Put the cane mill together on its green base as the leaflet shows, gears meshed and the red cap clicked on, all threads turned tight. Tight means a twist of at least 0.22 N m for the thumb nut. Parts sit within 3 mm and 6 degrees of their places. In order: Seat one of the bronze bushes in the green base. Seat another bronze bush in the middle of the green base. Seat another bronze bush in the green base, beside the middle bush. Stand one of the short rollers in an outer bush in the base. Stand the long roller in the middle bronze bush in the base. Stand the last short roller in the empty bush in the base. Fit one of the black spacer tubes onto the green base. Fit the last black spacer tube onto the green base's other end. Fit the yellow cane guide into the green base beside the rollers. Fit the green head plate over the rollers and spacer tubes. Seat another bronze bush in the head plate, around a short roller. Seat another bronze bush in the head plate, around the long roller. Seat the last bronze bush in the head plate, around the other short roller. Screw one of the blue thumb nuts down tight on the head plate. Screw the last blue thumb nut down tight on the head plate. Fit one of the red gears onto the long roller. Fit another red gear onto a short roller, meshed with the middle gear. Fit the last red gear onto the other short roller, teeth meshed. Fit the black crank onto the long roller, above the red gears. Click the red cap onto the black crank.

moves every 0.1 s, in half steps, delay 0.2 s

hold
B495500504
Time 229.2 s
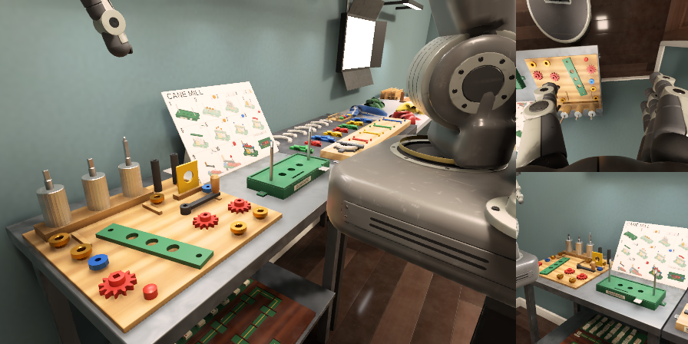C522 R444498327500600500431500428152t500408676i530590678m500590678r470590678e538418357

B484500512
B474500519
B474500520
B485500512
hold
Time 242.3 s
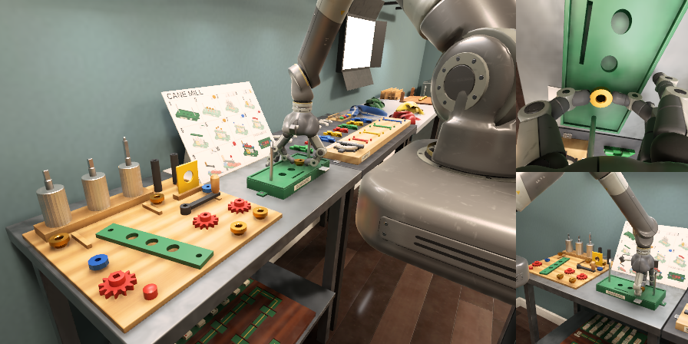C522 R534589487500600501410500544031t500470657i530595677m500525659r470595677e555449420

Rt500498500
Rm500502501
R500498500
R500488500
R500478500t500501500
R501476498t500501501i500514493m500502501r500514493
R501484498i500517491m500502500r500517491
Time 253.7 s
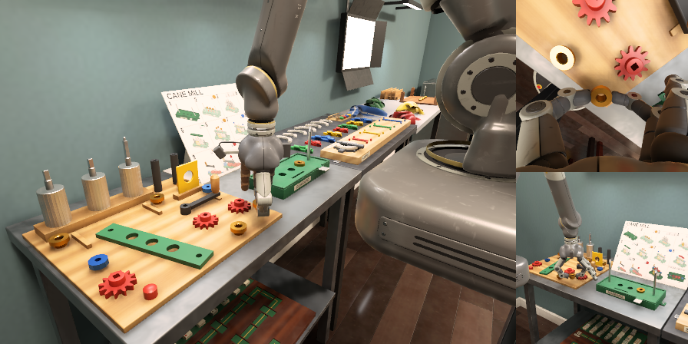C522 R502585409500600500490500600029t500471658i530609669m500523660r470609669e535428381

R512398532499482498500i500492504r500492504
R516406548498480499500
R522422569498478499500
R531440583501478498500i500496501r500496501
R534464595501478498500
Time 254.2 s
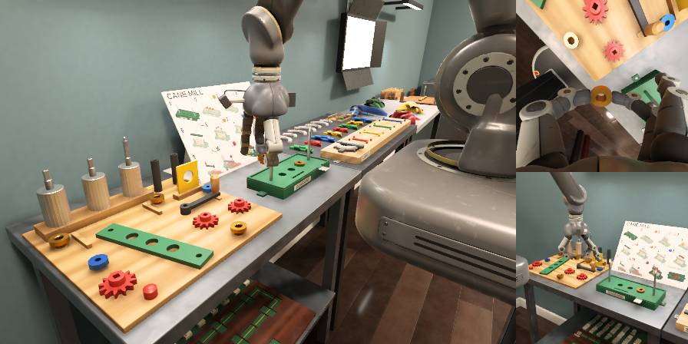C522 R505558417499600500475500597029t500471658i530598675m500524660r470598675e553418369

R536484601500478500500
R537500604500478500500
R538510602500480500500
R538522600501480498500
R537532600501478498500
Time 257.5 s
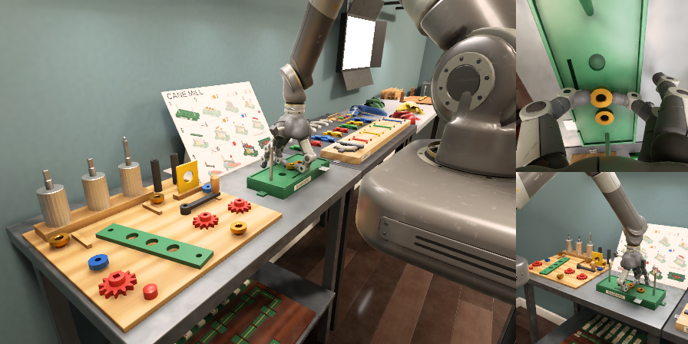C522 R527589476499600499431500573028t500472657i530594676m500523659r470594676e551446416

Rt500499500m500499500
Rt500499500m500501500
Rt500498500m500502500
Rt500497500m500503500
Ri500502499m500503500r500502499
Rm500504501
Rt500498500
R499498498t500498501
R499488498t500498501m500503502
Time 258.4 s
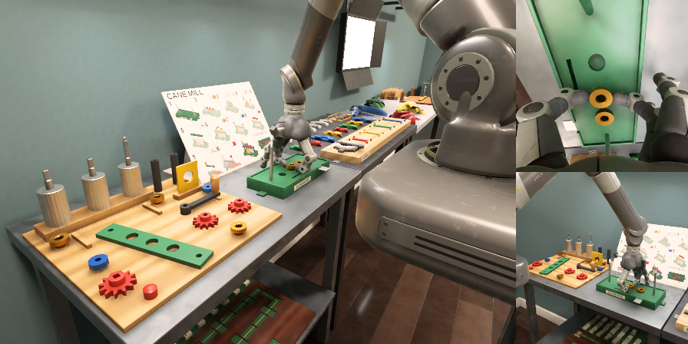C522 R527589476499600499431500573035t500468657i530595675m500527659r470595675e551446416

R500480500t500500501
R500476500t500501500i500513494m500501500r500513494
R500480500t500502500i500516491r500516491
Ri500520488r500520488
Ri500517488r500517488
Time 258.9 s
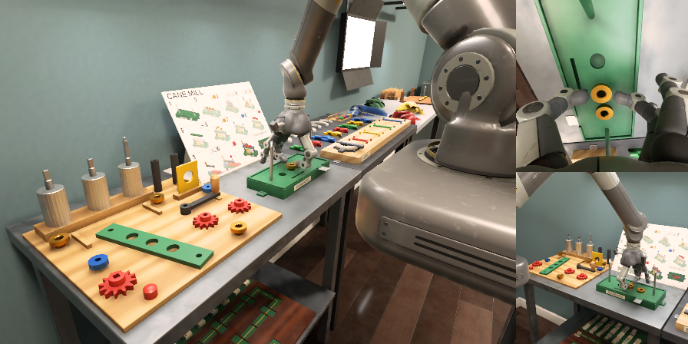C522 R527585476499600499431500573039t500467657i530602672m500530660r470602672e551444414

Ri500513491r500513491
Ri500507494r500507494
Rt500505500i500504497m500495500r500504497
hold
Rm500495500
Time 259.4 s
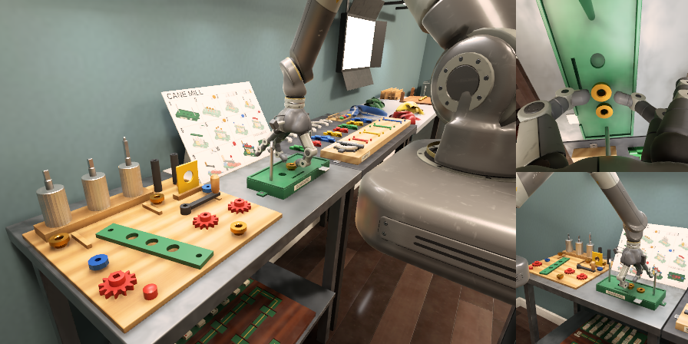C522 R527584476499600499431500573038t500468657i530623658m500530660r470623658e551443414

Rt500503500m500495500
Rm500495500
Rt500503500m500495500
Rt500503500m500495500
Rt500504500m500495500
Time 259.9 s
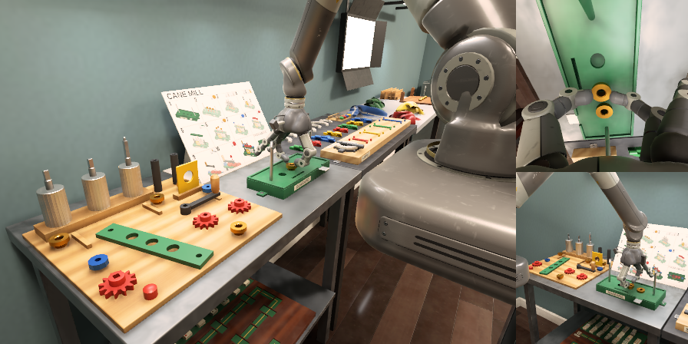C522 R527584476499600499431500573025t500474658i530625657m500522660r470625657e551443414

Rt500504500m500495500
Rt500504500m500495500
Rt500504500m500495500
Rt500504500m500495500
Rt500504500m500495500
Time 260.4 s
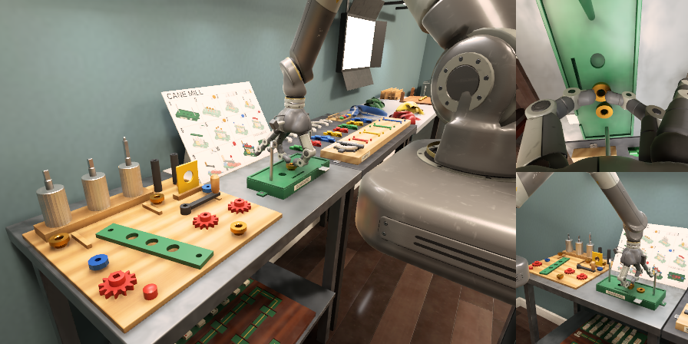C522 R527584476499600499431500573013t500478658i530625657m500514660r470625657e551443414

Rt500505500m500495500
Rt500505500m500496500
Rt500505500
Rt500505499
Rt500505499
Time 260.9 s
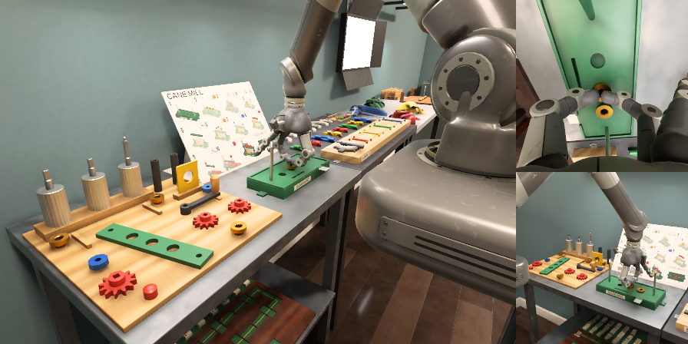C522 R527584476499600499431500573000t500484658i530625657m500508660r470625657e551443414

R499500502t500505500
Rt500501499i500499501m500497499r500499501
Rt500501498i500496504m500496498r500496504
R498502499t500501498i500494505m500495498r500494505
Ri500494505m500496498r500494505
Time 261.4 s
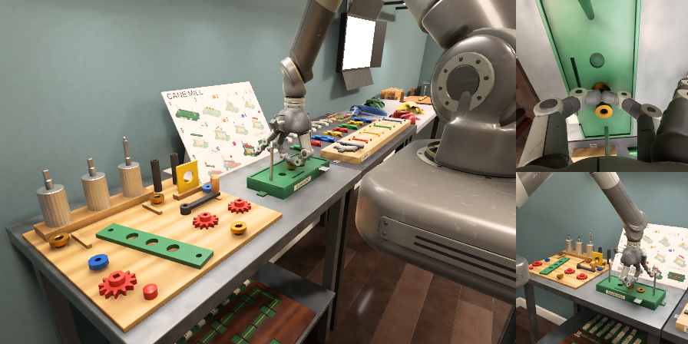C522 R527584477499600499431500573000t500488659i530625657m500508661r470625657e551443414

Ri500495504r500495504
Ri500495504r500495504
R499502502
Ri500497502r500497502
Rt500501499i500498501m500497498r500498501
